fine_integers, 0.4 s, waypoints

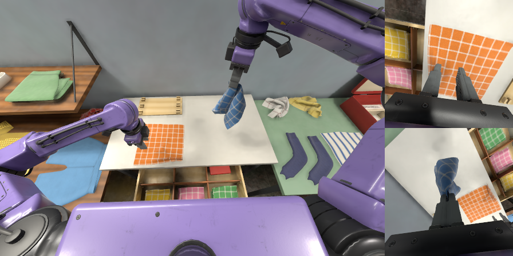R 472 -153 462, 0 0 -100, -92 38 0, 3. L 369 205 232, 0 0 -100, 100 1 0, 32. Base. Camera 119 -2 750, 53 -2 -85, -3 -100 0
47196,-15290,46221,-17441,26101,-29,331,36878,20500,23198,-22139,-22280,43,3152,0,0,0

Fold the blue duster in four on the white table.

47601,-15162,47521,-15457,27331,-24,0,37545,17032,24468,-22673,-24367,1453,3152,68,1,5
